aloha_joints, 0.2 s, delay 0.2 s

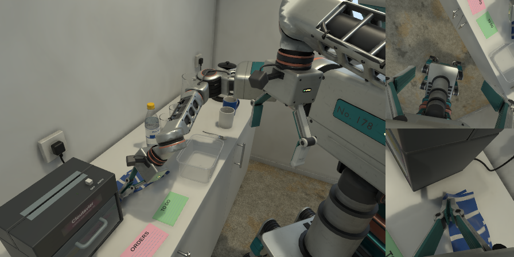R joints 90 35 -98 88 -154 81 10, 754 -273 42, 59 -17 -79, 37 -82 45, 2. L joints 126 9 -83 91 -101 124 -136, 418 -14 349, 0 0 -100, 0 -100 0, 144. Torso joints 251. Camera 745 336 656, -30 -80 -53, -94 33 3
[2.190, 0.153, -1.455, 1.588, -1.768, 2.160, -2.376, 1.00, 1.566, 0.614, -1.719, 1.532, -2.694, 1.422, 0.176, 0.02, 0.251]

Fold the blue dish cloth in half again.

[2.191, 0.152, -1.456, 1.587, -1.768, 2.160, -2.377, 1.00, 1.697, 0.349, -1.973, 1.331, -2.553, 1.574, 0.041, 0.03, 0.251]
